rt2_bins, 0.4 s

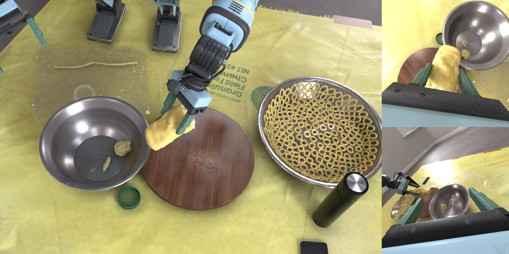R 466 -180 328, 66 66 -36, 61 -75 -27, 110. L 506 200 211, 36 -31 -88, -75 -66 -8, 63. Camera 1102 250 1124, -54 0 -84, -13 99 8

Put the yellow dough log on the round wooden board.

0 128 128 128 128 128 128 0 127 167 84 128 128 132 118
